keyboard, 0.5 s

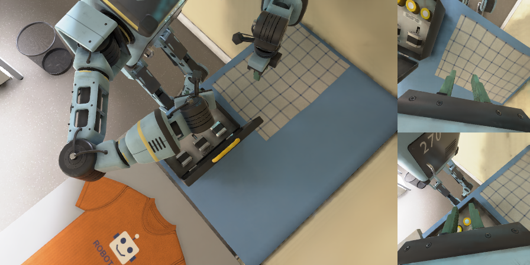R -77 851 422, -12 74 66, 98 -1 19, 25. L 137 846 489, 1 100 0, 57 0 82, 36. Base. Camera 1829, -7 94 32, 100 7 0

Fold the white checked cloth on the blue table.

R> d68 f51 w68 k12 q4 l4 z23 L> d54 f32 s22 e5 z12
